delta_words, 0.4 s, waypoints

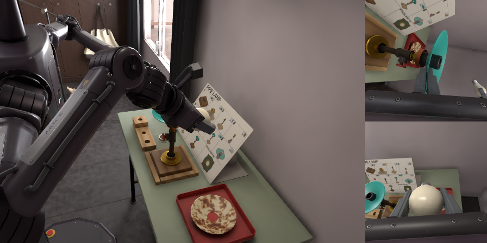R 77 370 544, 62 65 44, 50 10 -86, 56. L -52 558 921, 67 43 -61, 33 -90 -28, 3. Base. Camera 846, 4 57 82, 100 -7 0

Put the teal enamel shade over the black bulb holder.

R right 0 tipaway 0 close 6 L right 1 near 1 tipaway 0 open 23 B500500500
